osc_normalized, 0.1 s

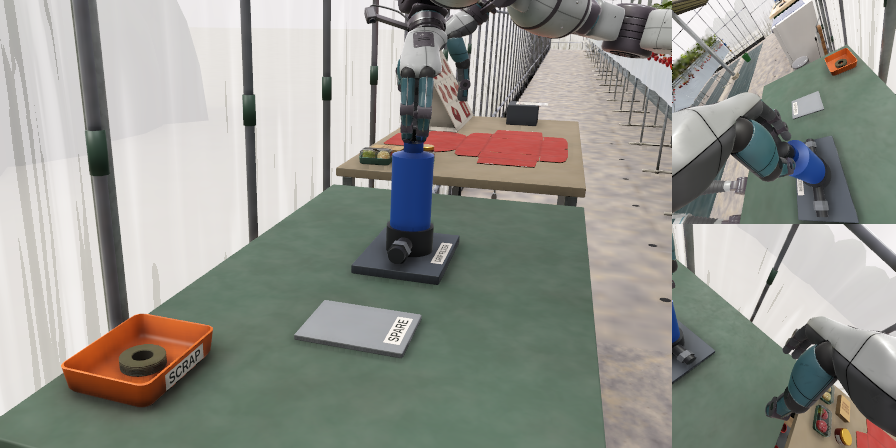R 779 -246 1026, 0 0 -100, 99 17 0, 94, tips 22 0 153, 30 115 155, 5 115 155. L 763 58 996, 0 0 -100, 27 -96 0, 32, tips 21 -31 153, 34 -84 155, 9 -83 155. Base. Camera 556 1124 1171, 29 -91 -31, -95 -31 1

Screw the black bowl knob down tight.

[0.000, 0.000, 0.000, 0.000, 0.000, 0.000, -0.59, 0.000, 0.000, 0.000, 0.000, 0.000, 0.000, 0.000, 0.000, 0.000, 0.000, 0.000, 0.000, 0.000, 0.000, 0.000, 0.70, -0.003, -0.009, 0.000, 0.000, -0.015, 0.000, 0.000, -0.006, 0.000, 0.000, 0.000, 0.000]
